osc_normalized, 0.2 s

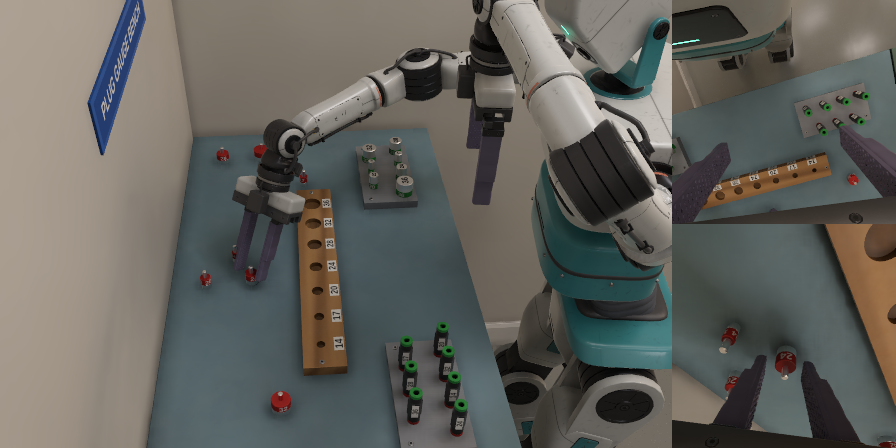R 660 25 32, 24 41 -88, -86 50 0, 42. L 278 126 362, 0 0 -100, 0 100 0, 128. Base. Camera 416 1013 991, 6 -76 -65, -100 -8 0

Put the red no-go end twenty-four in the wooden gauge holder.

[-0.002, 0.002, -0.012, 0.000, 0.000, 0.000, 0.35, 0.000, 0.000, 0.000, 0.000, 0.000, 0.000, -1.00, 0.000, 0.000, 0.000]
